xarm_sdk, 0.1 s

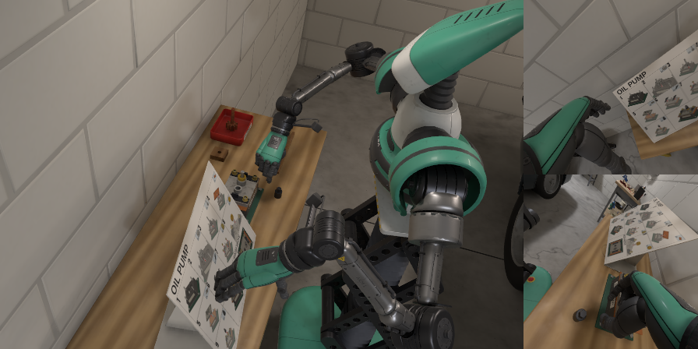R 353 -137 92, 0 0 -100, 32 95 0, 14, tips 15 26 124, 16 67 125, 6 43 74, -10 40 66, -21 39 59. L 372 465 342, 0 0 -100, -100 0 0, 96, tips 15 12 123, 21 -106 124, 4 -106 125, -13 -107 122, -28 -104 102. Base. Camera 390 1023 1132, 0 -74 -67, -99 -9 11
right.set_servo_cartesian([352.6, -136.7, 91.6, 179.8, 0.2, 161.4])
right.set_gripper_position(123)
right.move_thumb(15.5, 26.4, 123.7)
right.move_index(15.6, 67.2, 124.8)
right.move_middle(6.0, 43.3, 73.7)
right.move_ring(-10.2, 40.1, 65.7)
right.move_little(-21.2, 39.2, 59.2)
left.set_servo_cartesian([372.5, 465.2, 342.2, -179.9, 0.0, -90.0])
left.set_gripper_position(850)
left.move_thumb(15.0, 12.0, 123.1)
left.move_index(21.1, -105.6, 124.2)
left.move_middle(4.0, -106.2, 125.3)
left.move_ring(-12.6, -106.9, 121.5)
left.move_little(-28.1, -104.4, 102.2)
base.move(0.0, 0.0, 0.0)

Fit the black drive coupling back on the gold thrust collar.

right.set_servo_cartesian([325.1, -143.5, 67.3, 179.7, -0.3, 163.4])
right.set_gripper_position(86)
right.move_thumb(15.5, 25.4, 123.7)
right.move_index(15.6, 68.2, 124.8)
right.move_middle(6.0, 43.3, 74.7)
right.move_ring(-10.2, 40.1, 66.7)
right.move_little(-21.2, 39.2, 60.2)
left.set_servo_cartesian([373.0, 465.5, 341.9, -179.9, 0.0, -90.0])
base.move(-0.1, 0.0, 0.0)
